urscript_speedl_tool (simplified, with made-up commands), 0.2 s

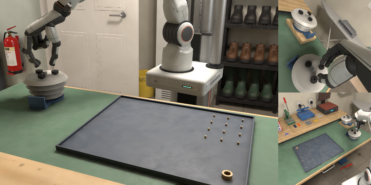R -357 291 1068, 0 100 1, -100 1 -9, 34, tips 21 39 176, 33 94 178, 9 95 178, -14 57 93, -30 56 84. Base. Camera 1263, 0 36 93, 100 0 0

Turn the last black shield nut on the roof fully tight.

speedl(in_tool([-0.002, 0.016, 0.003, 0.03, 0.03, -0.92]), a=5)
rq_move(192)
set_thumb([0.000, 0.000, 0.000])
set_index([0.000, 0.000, 0.000])
set_middle([0.000, 0.000, 0.000])
set_ring([0.000, 0.000, 0.000])
set_little([0.000, 0.000, 0.000])
set_base([0.000, 0.000, 0.00])
